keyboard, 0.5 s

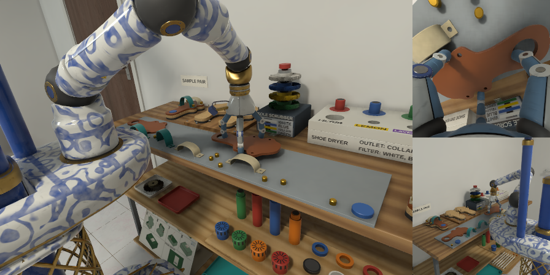R 82 327 710, 0 100 0, 19 0 98, 117, tips 0 -67 147, 58 33 146, -58 32 146. Base. Camera 370, -4 40 92, 99 10 0

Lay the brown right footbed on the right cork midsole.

> a49 r65 w44 q19 x15
